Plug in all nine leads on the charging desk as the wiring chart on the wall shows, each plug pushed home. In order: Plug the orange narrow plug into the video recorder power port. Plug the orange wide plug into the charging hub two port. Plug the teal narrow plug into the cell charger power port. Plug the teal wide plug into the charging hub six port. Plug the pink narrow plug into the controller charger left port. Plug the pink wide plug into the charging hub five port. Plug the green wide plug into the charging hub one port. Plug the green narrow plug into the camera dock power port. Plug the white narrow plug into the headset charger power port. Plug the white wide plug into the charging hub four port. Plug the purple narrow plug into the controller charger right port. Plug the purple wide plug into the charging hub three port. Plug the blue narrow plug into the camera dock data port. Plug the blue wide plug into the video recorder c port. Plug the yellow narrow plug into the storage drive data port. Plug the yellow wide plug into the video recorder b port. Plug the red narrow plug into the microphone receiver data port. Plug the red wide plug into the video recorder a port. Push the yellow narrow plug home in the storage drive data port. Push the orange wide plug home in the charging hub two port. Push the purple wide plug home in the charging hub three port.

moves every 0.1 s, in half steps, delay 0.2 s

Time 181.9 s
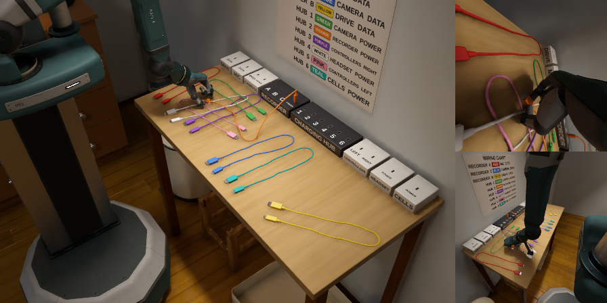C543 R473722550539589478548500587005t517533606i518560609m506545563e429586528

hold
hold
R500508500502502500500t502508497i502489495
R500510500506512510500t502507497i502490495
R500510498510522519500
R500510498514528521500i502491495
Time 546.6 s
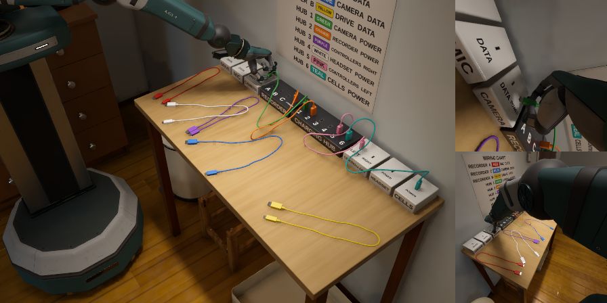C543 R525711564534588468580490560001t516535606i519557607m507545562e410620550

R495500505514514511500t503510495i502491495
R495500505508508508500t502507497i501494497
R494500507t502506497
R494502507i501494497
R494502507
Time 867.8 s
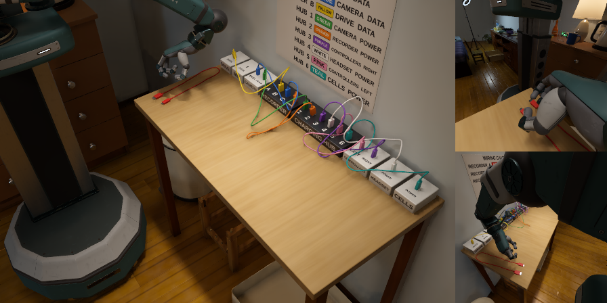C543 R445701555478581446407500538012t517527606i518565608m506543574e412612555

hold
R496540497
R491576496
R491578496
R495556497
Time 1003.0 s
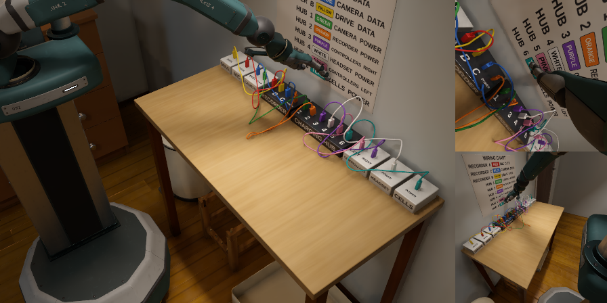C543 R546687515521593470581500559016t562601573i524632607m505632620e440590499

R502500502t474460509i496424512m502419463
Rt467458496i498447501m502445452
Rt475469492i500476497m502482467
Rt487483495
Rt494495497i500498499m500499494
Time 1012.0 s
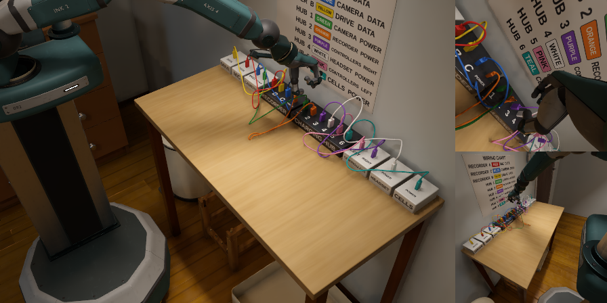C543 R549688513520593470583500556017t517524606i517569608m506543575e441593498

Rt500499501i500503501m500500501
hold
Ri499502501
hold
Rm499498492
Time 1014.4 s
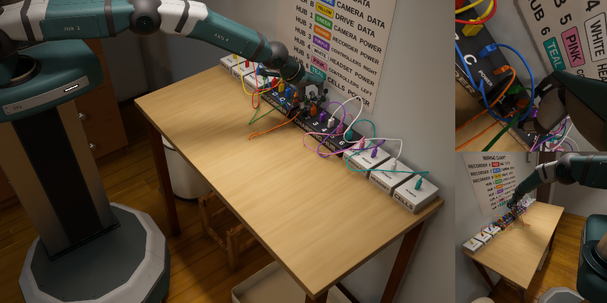C543 R555707515520593471583500556014t517525606i517568608m505540564e445618499

hold
hold
hold
Rt500501500i500499500m500501503
R500504500t501505500i501495500m501504511
R502508500
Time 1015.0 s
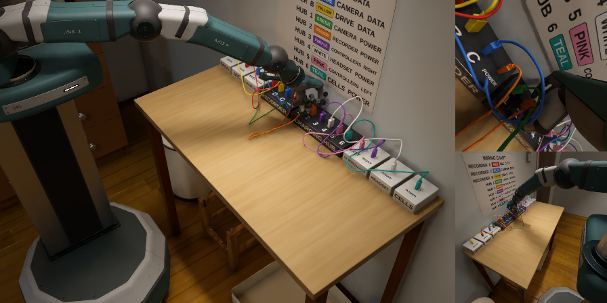C543 R555709515520593471583500556014t517525606i517568608m505540563e444620499

Rt500504500i500495500
Ri500499500
Rt500502500
Rt500502500i500500499
Rt500503500
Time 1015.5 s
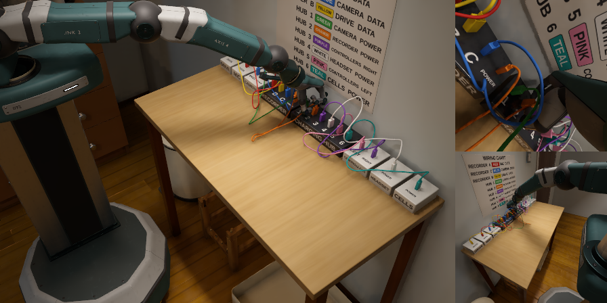C543 R556709516521593471583499556008t518530607i517565609m507543570e444621499

Rt500503499
R498512500t500503500
R500512502
R501514504500498502500t500502500
R501514504
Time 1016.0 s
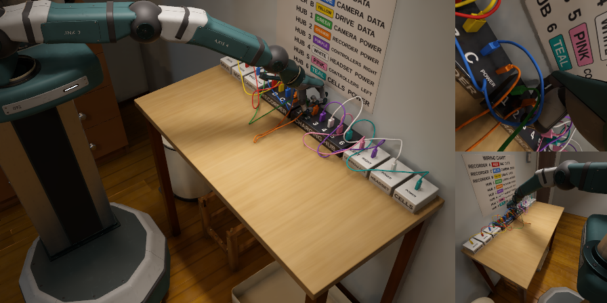C543 R556709516521593471583499556005t518534607i517565608m507543570e444622499

R500514502t500498499i500498499
Rt501502497i501495498m500500502
Rt501506496i502492497m500501499
R498512498t501508496i502491496m500500497
Rm500500497
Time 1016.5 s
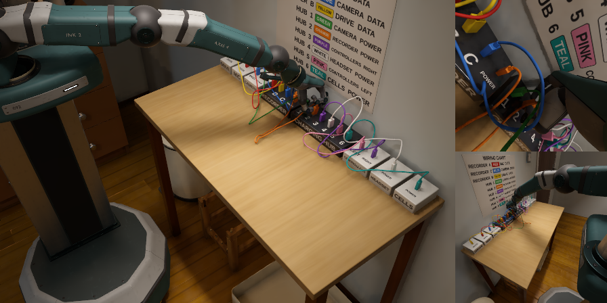C543 R557710517521593471582500557005t518533606i518563607m507543569e444625499

Rt501509496m500500497
Rm500501498
hold
R500510500500500500500m500501499
hold
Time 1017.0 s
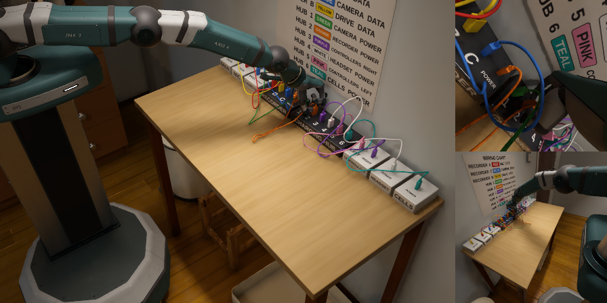C543 R556710516520593471582500557005t518533606i519561606m507545564e444625499

hold
hold
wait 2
R498512498t501512495i501492497
R498514498
R496516497i501491497
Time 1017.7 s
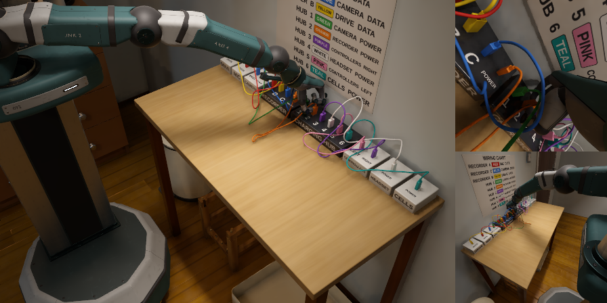C543 R556710516520593471582500557006t518532606i519561606m507546563e444625499

R496518497t501513494i501491496
R496522497
R496522497
R498522498
hold
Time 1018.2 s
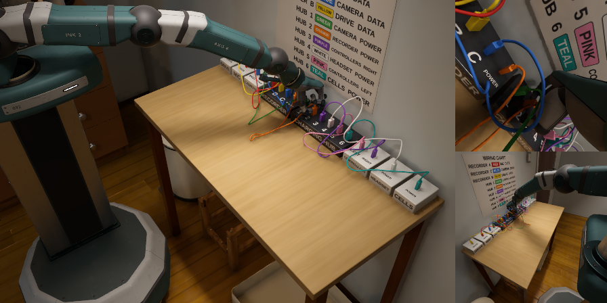C543 R556711516521593471582499557005t517533606i518561607m507545561e444625499

hold
R498510498
R498500498
hold
R500500498
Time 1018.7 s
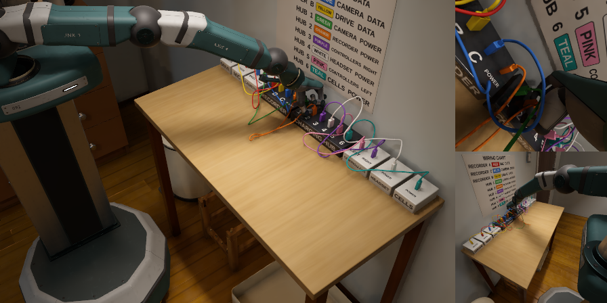C543 R556711516521593471582500557005t517533606i518561607m507545561e444623499

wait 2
Rt501511495i502491496m500499502
Rt501505498i501496498m500499506
Rt500497500i500503500m500498510
Rt500494500i499505500m500499508
Rt499494501i499505500m500500508
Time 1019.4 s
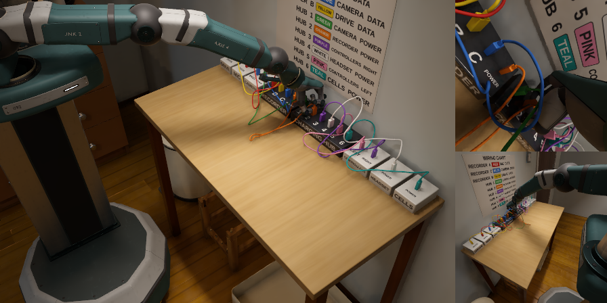C543 R556710516520593471582500557005t518533606i518561608m507544563e444623499

Rt499496500m499501510
Rt500499500m499501511
Rm499502512
R498508500m500503511
R498504502m500504510
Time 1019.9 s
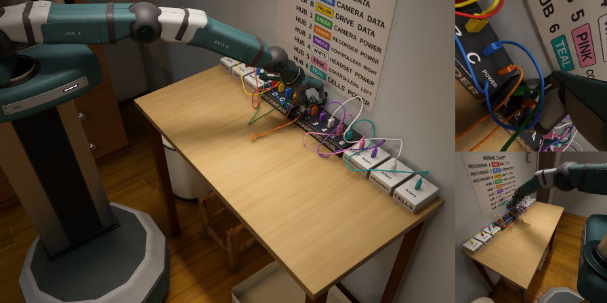C543 R556709516521593471582499557012t517527606i517566607m506542571e444622499

R495498503m500504509
R495490503i500499500
R498476502
R500460498m500502505
R502460498m500500502
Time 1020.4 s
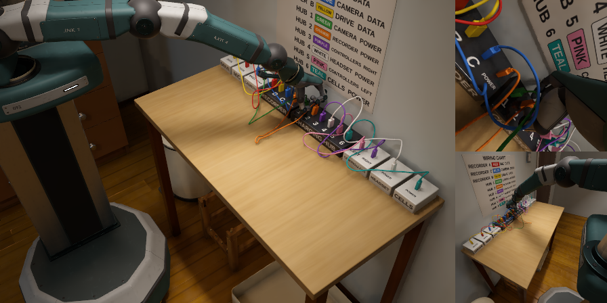C543 R555707517521593471582499557013t518528606i517567608m506544579e444616499

R500476498m500497497
Rm500498492
hold
hold
Rm499499492
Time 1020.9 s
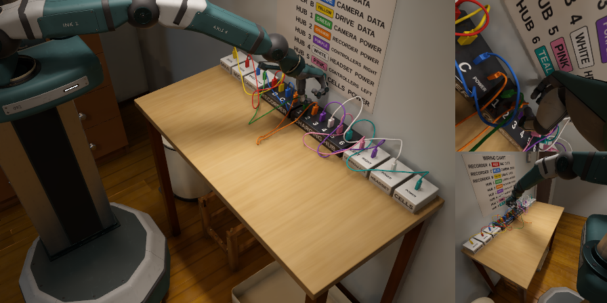C543 R555701516520593471582500557012t518528606i517566608m506544577e444612499

Rm499498492
Rm499498493
Rm500497495
hold
Rm500499498
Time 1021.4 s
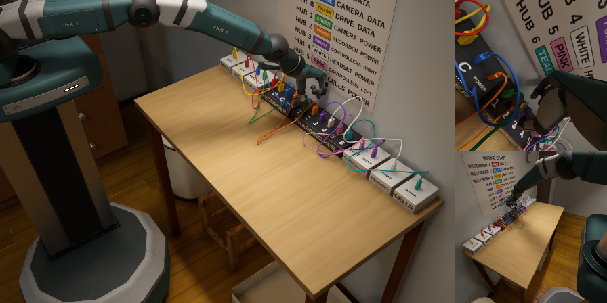C543 R555701516520593471582500557011t518528606i517566608m505542567e444612499

hold
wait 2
R504516501
R506532499
R504536499
R502530498
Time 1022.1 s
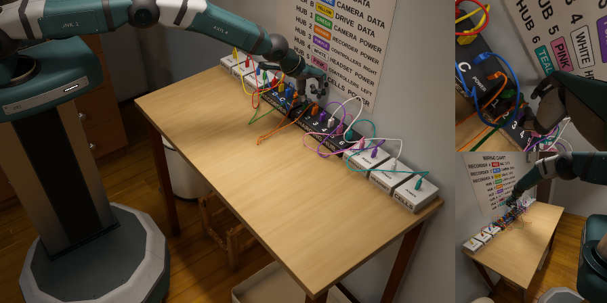C543 R556703517520593471582500557010t518528606i517566608m505540564e444617499

R500520500
R500514500
R500508500
hold
hold
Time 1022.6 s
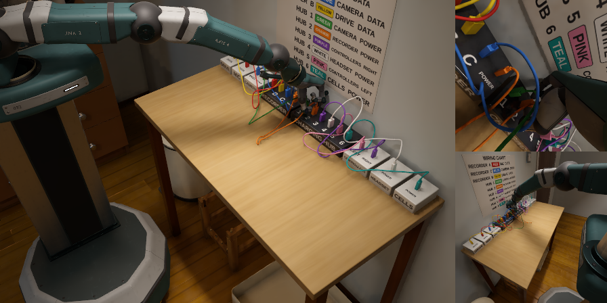C543 R556709516520593471582500557010t518528606i517566608m505540563e444623499

Rt500505500i501495500m501503511
hold
Ri500498500
Rt500502500i500501500
Rt500502500i500501499
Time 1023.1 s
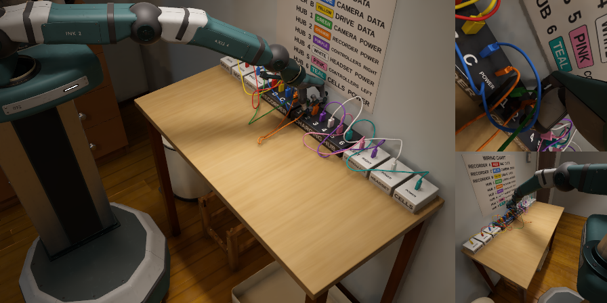C543 R556709517521593471582500557006t518532607i518564608m506542571e444623499

Rt500498500i500498499
Rt500499499i501495498m500501502
Rt500503498i501492497m500501499
Rt501508496i502489495m500501498
Rm500500497
Rt501507497i502490496m500500497
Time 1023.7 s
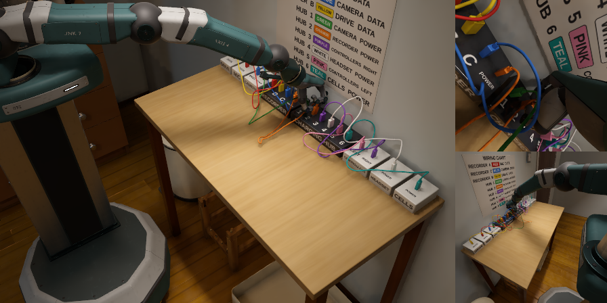C543 R557709517521593471582499557004t518533605i518562608m506543570e444623499

Rm500500497
Rm500501498
Rt500508497m500501498
hold
hold
